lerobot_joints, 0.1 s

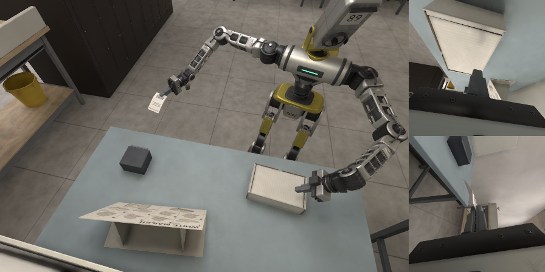R joints 71 100 -112 81 91 29 -86, 408 -693 154, 93 -31 -19, 20 1 98, 0. L joints 81 33 -80 57 -69 71 -60, 603 151 161, 11 -56 -82, 98 20 0, 0. Torso joints 418. Base. Camera 1110 8 1008, -52 -31 -79, -50 87 -1
{"right_j1.pos": 71.4, "right_j2.pos": 99.7, "right_j3.pos": -112.5, "right_j4.pos": 80.7, "right_j5.pos": 91.1, "right_j6.pos": 28.9, "right_j7.pos": -85.7, "right_grip.pos": 0, "left_j1.pos": 80.9, "left_j2.pos": 32.6, "left_j3.pos": -79.7, "left_j4.pos": 57.0, "left_j5.pos": -69.5, "left_j6.pos": 71.1, "left_j7.pos": -59.9, "left_grip.pos": 0, "t1.pos": 417.6, "forward.pos": 0.0, "left.pos": 0.0, "turn_left.pos": 0.0}

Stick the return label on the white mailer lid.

{"right_j1.pos": 72.0, "right_j2.pos": 101.6, "right_j3.pos": -111.9, "right_j4.pos": 93.8, "right_j5.pos": 108.6, "right_j6.pos": 29.8, "right_j7.pos": -107.4, "right_grip.pos": 0, "left_j1.pos": 80.8, "left_j2.pos": 32.3, "left_j3.pos": -79.8, "left_j4.pos": 57.1, "left_j5.pos": -69.6, "left_j6.pos": 70.9, "left_j7.pos": -59.7, "left_grip.pos": 0, "t1.pos": 417.6, "forward.pos": 0.1, "left.pos": 0.0, "turn_left.pos": 0.0}
